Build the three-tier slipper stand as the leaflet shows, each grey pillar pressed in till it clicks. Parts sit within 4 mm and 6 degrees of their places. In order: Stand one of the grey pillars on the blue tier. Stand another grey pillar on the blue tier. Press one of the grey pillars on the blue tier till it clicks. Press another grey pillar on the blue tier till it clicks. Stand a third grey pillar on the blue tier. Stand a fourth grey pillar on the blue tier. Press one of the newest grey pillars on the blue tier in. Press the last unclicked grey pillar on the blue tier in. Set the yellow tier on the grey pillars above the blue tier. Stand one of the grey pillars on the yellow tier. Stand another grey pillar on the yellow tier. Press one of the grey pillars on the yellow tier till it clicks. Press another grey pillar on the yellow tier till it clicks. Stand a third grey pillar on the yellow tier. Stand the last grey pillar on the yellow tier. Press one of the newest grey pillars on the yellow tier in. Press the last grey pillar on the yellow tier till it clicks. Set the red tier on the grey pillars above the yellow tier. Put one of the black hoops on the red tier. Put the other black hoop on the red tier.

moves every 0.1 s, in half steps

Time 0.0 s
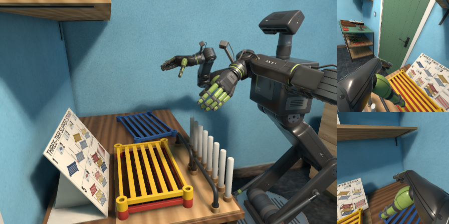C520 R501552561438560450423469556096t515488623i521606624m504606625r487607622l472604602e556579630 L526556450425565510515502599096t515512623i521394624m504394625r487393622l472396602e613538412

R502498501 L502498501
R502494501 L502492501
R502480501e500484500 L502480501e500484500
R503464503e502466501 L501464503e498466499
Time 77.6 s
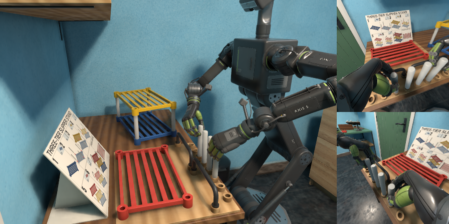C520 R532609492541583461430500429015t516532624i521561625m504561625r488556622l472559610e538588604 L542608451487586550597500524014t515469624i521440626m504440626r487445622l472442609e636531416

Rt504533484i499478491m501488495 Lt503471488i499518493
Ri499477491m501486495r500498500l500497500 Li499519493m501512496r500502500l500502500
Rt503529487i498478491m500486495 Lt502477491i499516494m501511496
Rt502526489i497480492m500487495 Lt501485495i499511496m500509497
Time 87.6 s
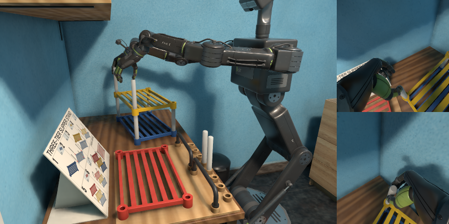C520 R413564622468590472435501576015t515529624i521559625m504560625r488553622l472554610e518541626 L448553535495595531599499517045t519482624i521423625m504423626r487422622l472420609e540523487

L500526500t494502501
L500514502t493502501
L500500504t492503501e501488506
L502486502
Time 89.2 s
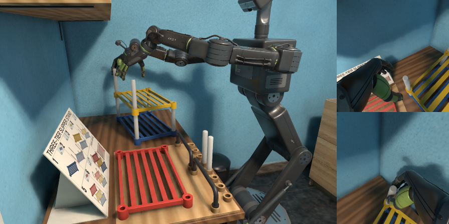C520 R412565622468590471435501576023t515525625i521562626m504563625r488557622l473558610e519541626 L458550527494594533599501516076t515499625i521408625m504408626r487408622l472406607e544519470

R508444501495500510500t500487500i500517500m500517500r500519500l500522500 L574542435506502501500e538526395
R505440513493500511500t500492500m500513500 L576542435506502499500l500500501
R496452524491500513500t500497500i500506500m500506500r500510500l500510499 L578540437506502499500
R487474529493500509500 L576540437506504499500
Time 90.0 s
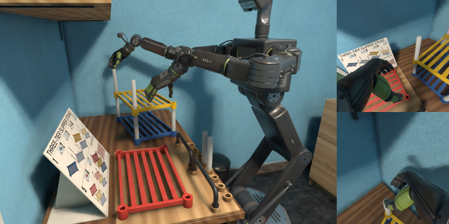C520 R409555628458583464435500576047t519516624i521577625m504577625r488578622l472580609e519538629 L490568499494591540599500513076t515499625i521408625m504408626r487407622l472406607e571531431

R510534503t497501500 L574542437504502500500
R506536505t493501500 L572540437504502498500
R502534504t489500500e504506504 L570540438506504499500
R498536502t487499500e504506502 L568544438
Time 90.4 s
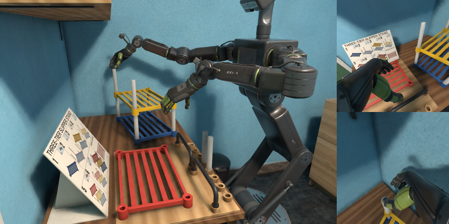C520 R410556629457583463435501576045t524518624i521577625m504577625r488578622l472580609e520540630 L507577486495590544599500512076t515499625i521408625m504408626r487407622l472406607e590536420

R496532502t485499500 L568542438504502500500
R496518500t483499500 L570542438506502499500
R494502497t482498500 L570540438506502499500
R492490497t483498500 L570540438504502500500
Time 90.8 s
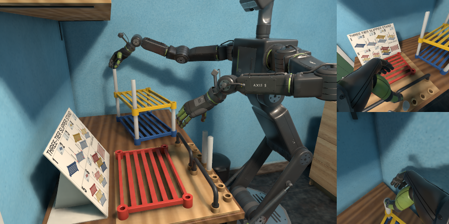C520 R409555628458583463435501576045t514518624i521577625m504577625r488578622l472580609e519538629 L522587472495588548599500510076t515499625i521408625m504408626r487407622l472406607e613536415

R496482500t486498500 L572540439504502500500
R504484502t491498499 L572536441504502500500
Rt501499500 L569534446504502500500
Rt509500500 L554526457504502500500
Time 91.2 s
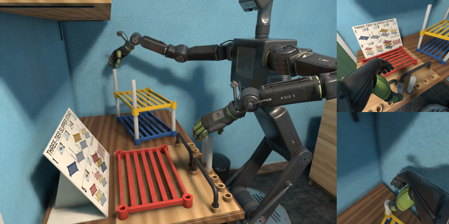C520 R409553628459584465436500576047t506515624i521577625m504577625r488578622l472580609e519536628 L537595460495586551600500509076t515499625i521408625m504408626r487407622l472406607e632533415

Rt510501501 L535518469
L518508484
hold
Rt501500500
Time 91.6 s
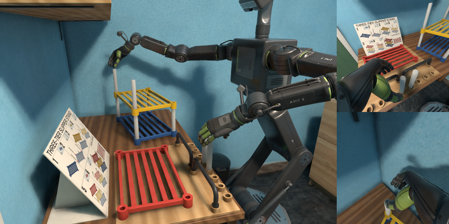C520 R409553628459584465435500576046t514516625i521577625m504577625r488578622l472580609e519536628 L540597457495586551600500509076t515499625i521408625m504408626r487407622l472406607e636531416

L502498502
L502498502
hold
hold
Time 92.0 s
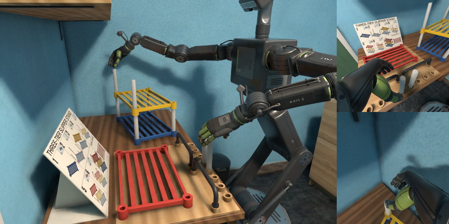C520 R409553628458584465436500576046t514516625i521577625m504577625r488578622l472580609e519536628 L540597457496586551600500509076t515499625i521408625m504408626r487407622l472406607e636531416

hold
R500498502
R500498504 L500500504
hold
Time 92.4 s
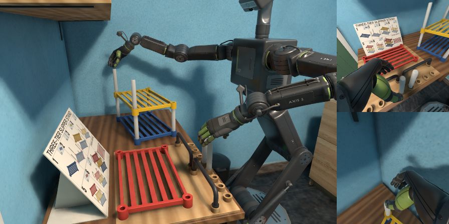C520 R408553629459584465435500576046t514516625i521577625m504577625r488578622l472580609e518535627 L539597457496586551600500509076t515499625i521408625m504408626r487407622l472406607e636532416

hold
hold
R513478489500498500500t501489500i500511500m500511500r500511500l500510500 L501514510t500490500i500511500m500510500r500510500l500507502
R525460474500494500500t501485500i500515500m500515500r500515500l500512499 L500530522t500489500i500512500m500512500r500511500l500509502
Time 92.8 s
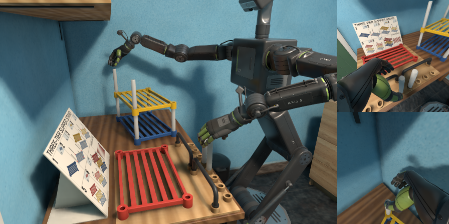C520 R410550627459584465435500576059t515510625i521584626m504584625r488585622l472587609e519535628 L539599459496586551600500509065t515494625i521414626m504413626r487413622l472410609e635532416

R545468452500488500500l501508499 L499540528t500489500i500512500m500512500r500511500l500515501
R565490432498482500500l500504499 L500540526t500490500i500512500m500512500r500512500l500512500
R572500420498480500500l500503499 L500534524t500490500i500512500m500513500r500512500l500511500
R572500418498478500500 L502524518t500491500i500513500m500513500r500513500l500512500
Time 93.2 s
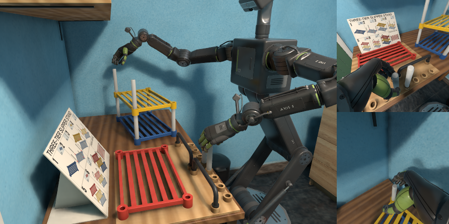C520 R423547612463584459426500567076t515501625i521592625m504592625r488593622l473594608e523543635 L539607464496586551600500508036t515481625i521430626m504430626r487429622l472427609e630535415

R574500417498478500500e518528524 L503512510t500490500i500513500m500513500r500513500l500512500
R574502417498478498500e518524520 Lt500489500i500506500m500506500r500506500l500505500
R572508416498478498500e513522511 Li500503500r501505499l500505500
R570512416498478500500e511524507 L500498500t501489497i500508498m500505498r500505500l500505500
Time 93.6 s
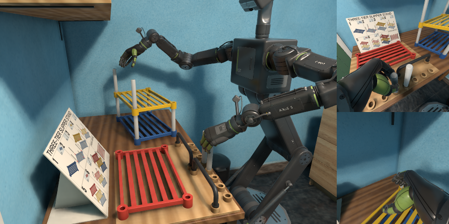C520 R439548594470583454416500555076t515501625i521592625m504592625r488593622l473594607e527549640 L539608465496586551600500509018t515471625i521438626m504438626r488439622l472437609e629536415

R570516418500478500500e510522505 Lt503476490i499517494m500511496r500508500l500508500
R570518420500478498500 Lt505465483i499523490m500514494
R570522420498480498500 Lt504468485i499520491m501511495
R570528420498480500500 Lt503469487i496521492m501512495r500503500l500503500
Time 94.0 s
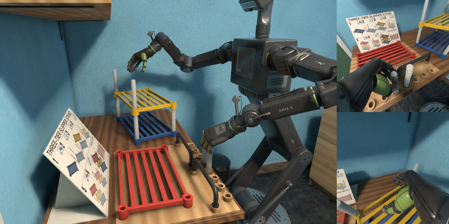C520 R454553576477583449409500542076t515501625i521592625m504592625r488593622l473594607e529555640 L539608465495586551600500509012t514467623i526441626m503438626r487446622l472443609e629536415

R568532422498480500500 Lt504474489i493519492m501514494
R566534422498480498500 Lt504477492i495518493m501512496
R565536424498480498500 Lt504482494i497515494m502510496
R565538424500480500500 Lt504487496i498513495m502508497
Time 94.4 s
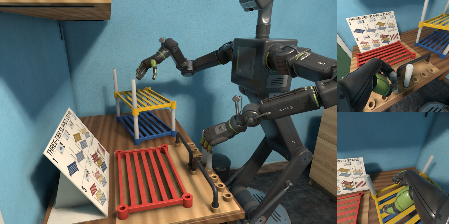C520 R469561559485583446404501528076t515501625i521592625m504592625r488593622l473594607e529561637 L539608465495586551600500509014t514468624i522440626m503440626r487448622l472445609e629536415

R567538424500480500500e500526478 Lt504491498i499510497m501507498
R565536426498480500500e500524476 Lt503493498i499509497m501506498
R565538426498480500500e501530470 Lt502493498i499508497m501504498
R565538424500480500500e497528464 Lt501493498i499507498m501503499
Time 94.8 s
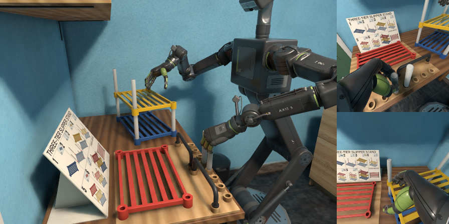C520 R484570542493583444401501513076t515501625i521592625m504592625r488593622l473594607e530567631 L539608465495586551600500509015t516472624i522441626m504442625r487448622l472445609e629536415

R565538424500480500500 Lt501490498
R565536424498482500500 Lt501484496i498510497m500504499
R567538424498482500500 Lt501482495i498511496m500505498
R567538424498480500500 Lt501484495i499511496
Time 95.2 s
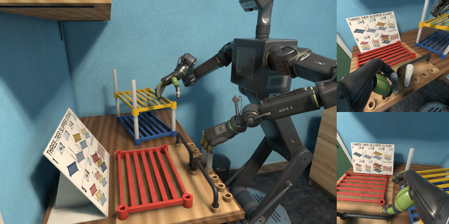C520 R499578525501582443400501499076t515501625i521592625m504592625r488593622l473594607e530574622 L539608465495586551600500509015t515471624i521441626m503441625r487448622l472445609e629536415

R565538426498480500500 Lt502486496i500510496m501505498
R565538426500480500500e505524448 Lt501488497i499509497
R563536426500482500500e505522448 Lt501489497
R563536426498482500500e509524445 Li499508497m501504498
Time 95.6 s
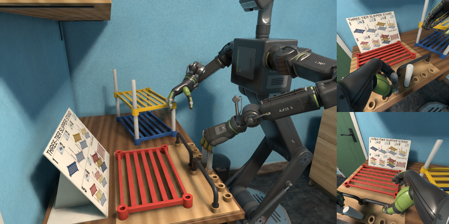C520 R513587508509582444401500485076t515501625i521592625m504592625r488593622l473594607e531580610 L539608465495586551600500509015t515471624i521441626m504441625r487448622l472445609e629536415

R565538426498482500500e513524445 Lt501489497
R567538426498480500500 Lt501489497m500504499
R563534428498482500500 Lt501486496i499509497
R559532433500484500500 Lt501483495i499510496m500505498
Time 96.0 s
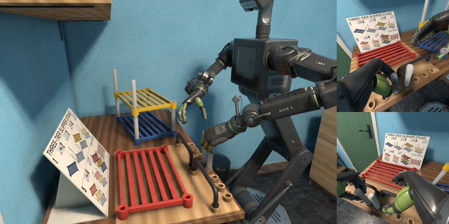C520 R527595492517582445404501471076t515501625i521592625m504592625r488593622l473594607e535585598 L539608465495586551600500509015t515471624i521441625m504441626r487448622l472445609e629536415

R545524450500488500500
R531516467498490500500 Lt502484496
R515506485 Lt502484495
R504500498 Lt502483495
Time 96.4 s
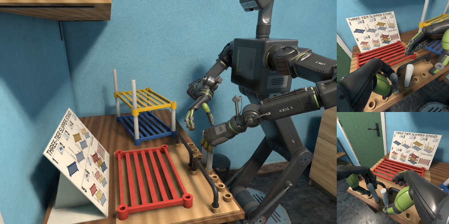C520 R533598485520581446406501466076t515501625i521592625m504592625r488593622l473594607e538587592 L539608465495586551600500509015t515471624i521441625m504441625r487448622l472445609e629536415

L502498504
hold
Lt501484495
hold
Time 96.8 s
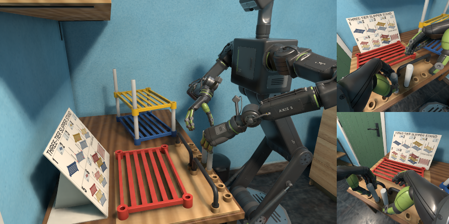C520 R533598485520581446406501466076t515501625i521592625m504592625r488593622l473594607e538587592 L539608465495586551600500509015t515471624i521441625m504441625r487448622l472445609e629536415

hold
hold
L502498504
R500498504
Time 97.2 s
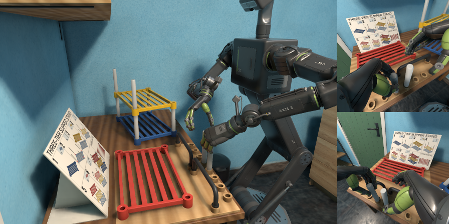C520 R533598485520581446406501466076t515501625i521592625m504592625r488593622l473594607e538587592 L539608465495586551600500509015t515471624i521441625m504441625r487448622l472445609e629536415

Lt501483495i499511496m501506498
hold
L502498504
hold
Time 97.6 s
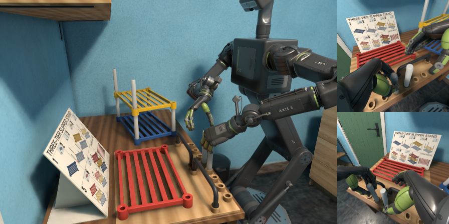C520 R533598486520581446406501466076t515501625i521592625m504592625r488593622l473594607e538587592 L539608465495586551600500509015t515471624i520441625m504441625r487448622l472445609e629536415

R504504498t500511500i500488500m500488500r500489500l500489502
R507518489e503502490
R510532479t500510500i500488500m500488500r500489500l500488501
R510536475t500510500i500488500m500488500r500488500l500489500
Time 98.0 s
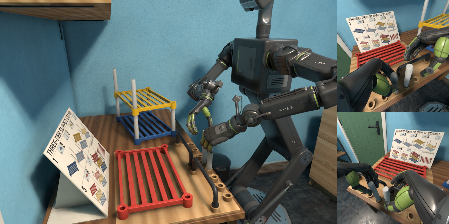C520 R534604482520581446406501466051t515513625i521578625m504578625r488580622l473580610e539588591 L539608465495586551600500509015t515471624i520441625m504441625r487448622l472445609e629536415

R510532479t500510500i500488500m500488500r500488500l500489500
R509526485t500510500i500488500m500488500r500488500l500490500
R507516491t500510500i500488500m500488500r500487500l500489500
R504506498t500511500i500494500m500495500r500494500l500495500
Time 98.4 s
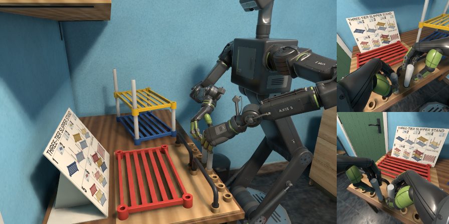C520 R536609479520581446406501466022t515526625i521562626m504563626r488564622l473566610e542590588 L539608465495586551600500509015t515471624i520441625m504441625r487448622l472445609e629536415

R502500500500500502500t500510500i500495500m500495500r500494499l500494500
Rt500510497i500493498m500496499r500495500l500495500
R502498502t502524490i499483494m500491496r500493500l500493500
Rt504534483i499479490m500488494 Lt501484496
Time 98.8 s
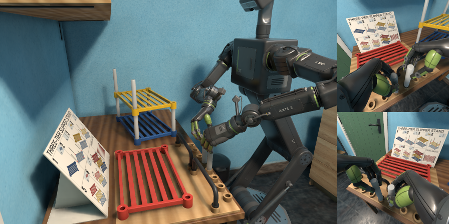C520 R536609479520582446406500466015t515531624i521560625m504561625r488557622l473559610e542590588 L539608465495586551600500509015t515471624i520441625m504441625r487448622l472445609e629536415

Rt503530486i499481492m500490495
Rt503530487i499480492m501488496r500497500l500497500
Rr500498500
Rt503529488 Lt500486496i500510497m500505498
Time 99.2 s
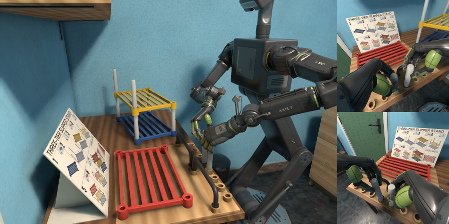C520 R536609479520582446406500466014t515532623i522559625m504561626r488554622l473556610e542591588 L539608465495586551600500509015t515471625i520441625m504441625r487448622l472445609e629536415

Rt503525490i498484494m500489495 Li500509497
Rt503521493i498486495m500491496 Lt500487496
Rt503518495i498488496m500492497 Lt500488496m500504498
Rt502515495i498489496m501492497
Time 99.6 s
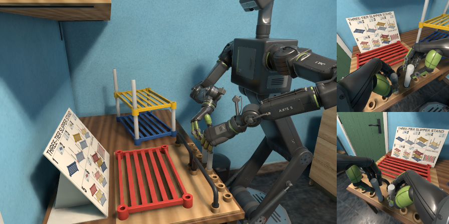C520 R536609479520582446406500466015t515531624i522560626m503561626r488554622l473555610e542590588 L539608465495586551600500509015t514472624i521442625m504441625r487448622l472445609e629536415

Rt502514496i499490497 Lt501485496
R502484502t502511497i499491497m501494498 Lt502480494i499512496m501506498
R502460502t502513497 Lt502478493i499513495m501507498
R495438512500502500500t502514496e477478492
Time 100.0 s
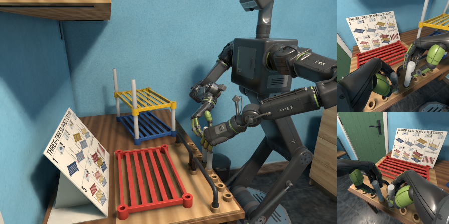C520 R536604479520582446406500466016t516529624i521559626m504560626r488554622l473555610e541590587 L539608465495586551600500509015t514471624i521442625m504441625r487448622l472445609e629536415

R483428531500506500500e472474503 L502496504t501480494
R469430553500510500500t501514496e472476521 Lt501482495i499512496m500506498
R459438570500514498500t501515496i500491497e474480538 Lt501484495i500511496
R452444580502516498500t501516495i500490496e476480546 Lt501486496i500510497m501505498
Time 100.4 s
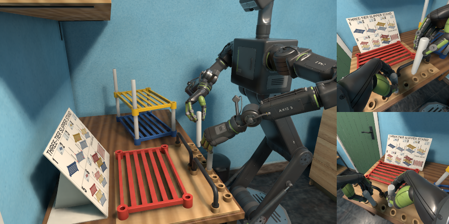C520 R528590490516582444403501474015t516530624i521559626m504560626r488554622l473555610e535585592 L539608465495586551600500509015t514471624i521442626m504441626r487448622l472445609e629536415

R450446584502518500500m500494497e477478548 Lt501488497i500508497m501505498
R450444584502518500500 Lt501490497
R450446584502516500500t501517494 Li499507497m500504498
R450446582502516500500t501519494i499488496m500493497 L502484502t501490498
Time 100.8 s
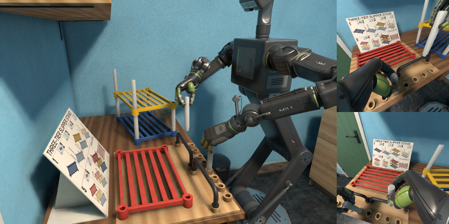C520 R516578508508582444401501487015t516530624i522559625m504560625r488554622l473555610e530580602 L539608465496586551600500509016t514472624i521442625m504441625r487448622l472445609e629536415

R450446582500518500500t501521493 L502462502t502484496i499509497m500505498
R450444582500518500500t501522493i498486495m501492497e483466549 L495444514500502500500t503478494i499512496m500506498
R450444584502516500500t501521493i498487495 L485436531500504500500t502478493
R450444584502516500500t501520494 L471440552500506500500t502481494i499513495m501507497
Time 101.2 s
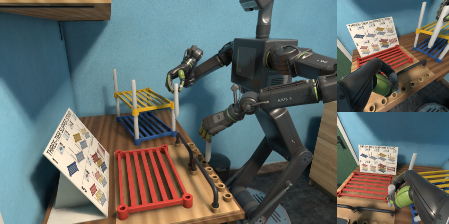C520 R504566525501583444400501500015t516530624i520559625m504560626r488554622l473555610e527573613 L537597469496586551600500507014t514470624i521441626m503441626r487448622l472445609e630534415

R450446584502518500500t501518494i500488496m500493497 L459448570498510500500t502484495i499512495m501507497
R450446582502518500500t501517495i500489496 L452454584498512500500t501487496i499511496m501506497
R452448582500516500500t501516495 L452456586500512500500t501488497i499509497m500505498e407510503
R454452588500518500500t501515495 L452456586500512502500t501488497e405508509
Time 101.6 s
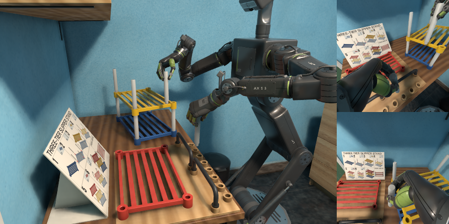C520 R492555543494583444401501513015t516530624i521559625m504560625r488554622l473555610e526566623 L526587486501586551600500498015t514471624i521442626m504441625r487448622l472445609e614537415

R457458592502518500500i499490496 L452456586498512502500e400506517
R461462595502520500500 L454456586498512502500t501488497
R463470599500520500500t501518494i499489496 L452456586498512502500
R464478601500520500500t501521494i500488496m501493497e526480563 L452456584498510500500
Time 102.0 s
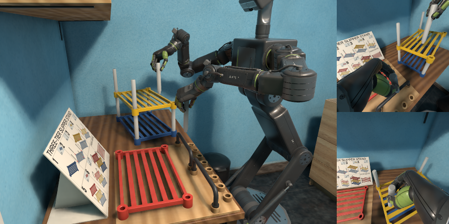C520 R483548564486583447404501527015t516530624i520559625m504560625r488554622l473555610e528561635 L515578504505587549599500489015t514472624i521442626m504441625r487448622l472445609e592538419

R468486603502520500500t501522493i500487496m501492497 L452456584498510500500
R472492604502520500500i499487495 L454456584500512502500
R476500604502522500500t501519493 L454456584500512502500e412482560
R480504605502522500500t501517495i499488496 L454458584498512502500e418472563
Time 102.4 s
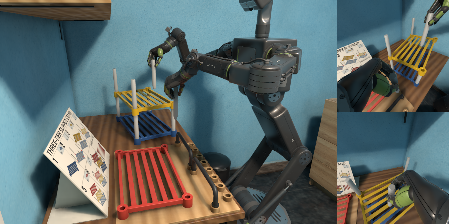C520 R475548587478584450409501542015t515530624i520559625m504560626r488554622l473555610e536558648 L504569522509588547598500480015t514472624i521442626m504441625r487448622l472445609e571535430

R482508605502520500500t501513496i500491497m500493497 L454458582498512502500
R482510605502520500500t500510497i500492497m500494497 L456456584500512502500
R482508605502522500500i499493498m500495498 L464452585500510502500
R482510605502522500500 L482458585500510502500
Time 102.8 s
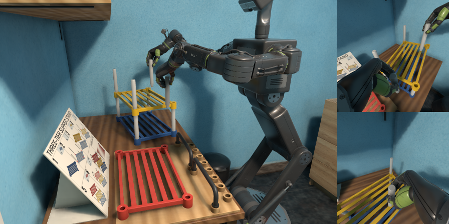C520 R470550610471585455417501556016t515529624i521559626m504560625r488554622l473555610e547556660 L495560541513588545596500472015t514472624i521442626m504441625r487448622l472445609e556530445

R482508603500520500500t501514496i499492497 L506460583500510500500
R483508599500520500500t501516495i500490496m500494497 L523466574500508500500
R483508597502520500500t501518495i500489496m500493497 L534472563500506502500e480470540
R486506589502518500500t502522493i499487495m501492496 L536482550500506502500e485480533
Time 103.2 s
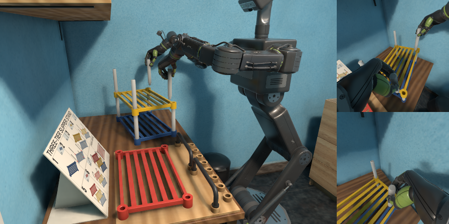C520 R465553633465585460426501567015t515530624i521559625m504560625r488554622l473555610e556553667 L500554557515589544594501466015t514472624i521442626m504441625r487448622l472445609e549525457

R489504577502516500500t502525492i499486495m501491496 L530494539e487490529
R490510559502514500500t502524492 L520508526500504500500e490504521
R492516545502510500500t501519494i499488496m500492497 L511518513e495510510
R495520530502508500500t501516495i499489496m500493497e512500505 L506518503
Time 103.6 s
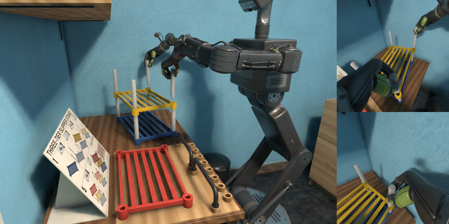C520 R462556646462585464432500573015t516530624i521559626m504560625r488554622l473555610e560552669 L503557562516589543593500463015t514472624i521442626m504441625r487448622l472445609e547524460

R501526514t501514496i499490496
R502518502t500510497i500492497m501494497 L504500498
R504510498t500509498i500493498
Rm501495498 L502498498
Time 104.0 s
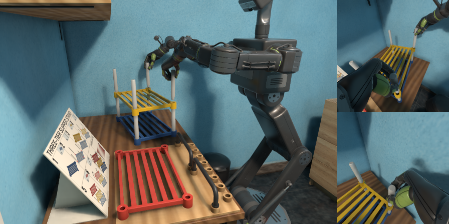C520 R462560647461585465433500574016t515528624i521558625m504560625r488554622l473555610e562553670 L503557562516589543593500464015t514472624i521442626m504441625r487448622l472445609e547525460

Rt501513497i499493498
Rt501514496
Rt501513496
Rt501512497
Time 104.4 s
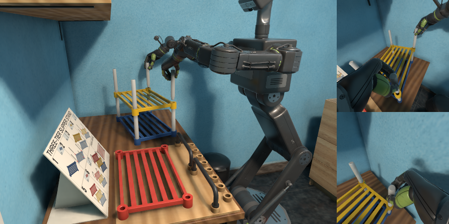C520 R462560647461585465433500574015t515529624i521559626m504560625r488554622l473555610e562553670 L503557562516589543593500464015t514472624i521442626m504441625r487448622l472445609e547525460

hold
hold
hold
hold
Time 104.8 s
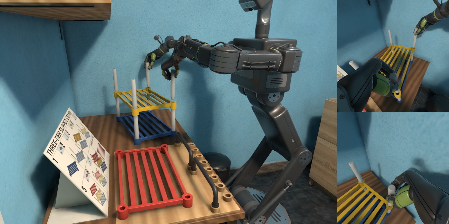C520 R462560647461585465433500574016t515529624i521559626m504560625r488554622l473555610e562553670 L503557562516589543593500464015t514472624i521442626m504441625r487448622l472445609e547525460

R505496494 L505498494
hold
hold
hold
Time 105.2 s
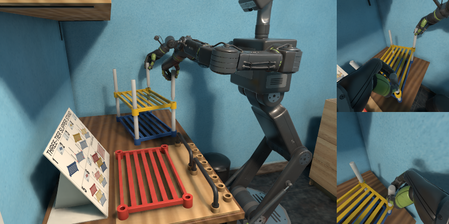C520 R462560646461585465433500574016t515529624i521559626m504560625r488554622l473555610e562553670 L503557561516589543593500464015t514472624i521442626m504441625r487448622l472445609e547525460

L502504496500500498500
R502498500498500502500 L502510496498500498500
R502500500 L502510496
R502500498500500502500 L504506498
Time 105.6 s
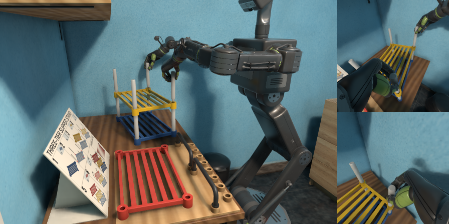C520 R462560647461585464433500574016t515529624i521559626m504560625r488554622l473555610e563553670 L503559561517589542593499463015t514472624i521442626m504441625r487448622l472445609e547526460

R502500498 L504506498500500498500
R502502498 L502506498
R502506500 L502506498
R504508500 L502508498
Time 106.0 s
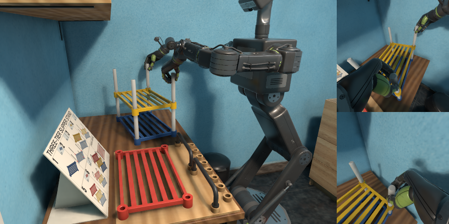C520 R462562647460585464433500574016t515529624i521559626m504560625r488554622l473555610e563554670 L503561561518589542593498463015t514472624i521442626m504441625r487448622l472445609e547527460

R504506498 L504508498
R502504496 L504506498
R502502498
R504500498
